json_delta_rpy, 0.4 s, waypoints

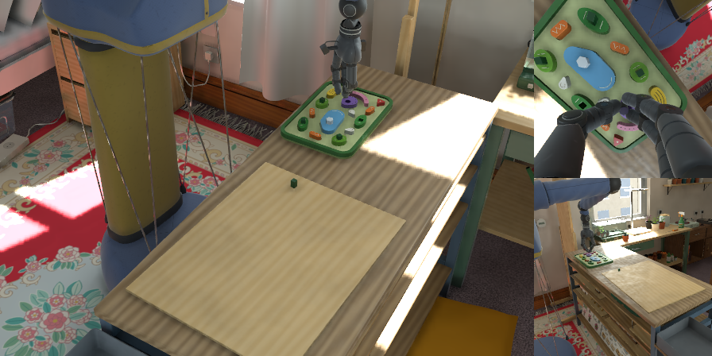R 554 229 83, -1 -1 -100, -79 62 0, 3, tips 0 -14 177, 15 7 177, -15 16 178. Base. Camera 1455 -1329 1185, -47 62 -63, 79 61 1

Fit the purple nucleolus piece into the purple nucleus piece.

{"arm": {"position": {"x": -1.1, "y": 20.5, "z": -12.4}, "rotation": {"roll": 0.3, "pitch": -0.2, "yaw": 0.0}, "grip": 0.00, "thumb": {"thumb_x": 0.0, "thumb_y": 3.3, "thumb_z": -1.2}, "index": {"index_x": 0.0, "index_y": 0.1, "index_z": 0.0}, "middle": {"middle_x": 0.0, "middle_y": -7.0, "middle_z": -2.4}}, "base": {"forward": 0.2, "left": 0.7, "turn_left": 0.0}}
